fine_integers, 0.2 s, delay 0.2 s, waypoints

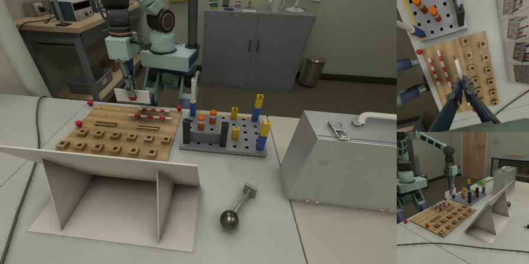R 531 93 193, 0 -1 -100, 99 15 0, 5. Base. Camera 1093 473 533, -76 -18 -63, -26 97 3
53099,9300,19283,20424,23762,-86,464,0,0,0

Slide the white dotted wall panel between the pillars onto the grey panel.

53248,19179,19310,20559,23676,-11,97,57,-29,0
